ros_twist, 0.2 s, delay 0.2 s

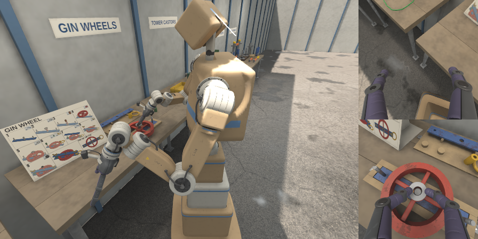R 446 -192 85, 61 -3 -79, -4 -100 0, 26, tips 0 -21 146, 0 22 147. L 462 375 164, 51 19 -84, 34 -94 0, 126, tips 0 75 146, 0 -74 147. Base. Camera 120 779 678, 5 -86 -51, -100 -3 -4

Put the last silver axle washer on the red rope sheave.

right_twist: {linear: {x: -0.002, y: 0.000, z: -0.015}, angular: {x: 0.00, y: 0.00, z: 0.00}}
right_gripper: {position: 0.011}
right_thumb: {thumb_x: 0.000, thumb_y: 0.000, thumb_z: 0.000}
right_index: {index_x: 0.000, index_y: 0.000, index_z: 0.000}
left_twist: {linear: {x: 0.000, y: 0.000, z: 0.000}, angular: {x: 0.00, y: 0.00, z: 0.00}}
left_gripper: {position: 0.126}
left_thumb: {thumb_x: 0.000, thumb_y: 0.000, thumb_z: 0.000}
left_index: {index_x: 0.000, index_y: 0.000, index_z: 0.000}
cmd_vel: {linear: {x: 0.000, y: 0.000}, angular: {z: 0.00}}
